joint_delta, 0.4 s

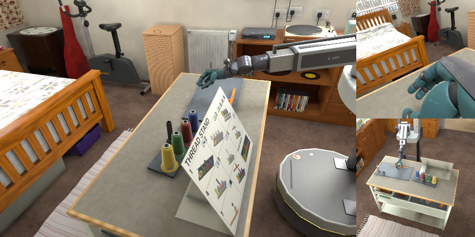R joints -15 84 82 -29 -25 97, 788 191 138, 57 56 -60, 72 -69 3, 24, tips 15 28 122, 24 67 123, 6 67 123, -8 31 78, -18 32 70. Torso joints 622. Base. Camera 496 1202 703, 32 -74 -59, -94 -34 -8

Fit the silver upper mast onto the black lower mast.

R547480472332473708499t500500500i500500500m500499500r500500499l500500500 B500500500
